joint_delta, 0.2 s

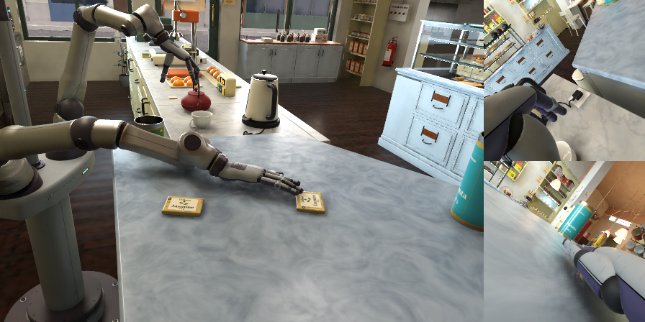R joints 0 66 41 -72 15 56, 880 -276 953, 47 -4 -88, 88 -10 47, 29, tips 61 114 82, 33 157 108, 5 164 117, -22 160 106. L joints -27 7 99 -46 57 50, 491 220 1149, 0 0 -100, -99 -17 0, 106, tips 17 12 136, 28 -115 137, 6 -116 138, -18 -116 134. Camera 903 -1116 1473, -10 90 -43, 99 14 6

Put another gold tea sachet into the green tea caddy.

R512427646317489689496t500500500i500500500m500491507r500500500 Lt500499501i500500500m500500500r500500500
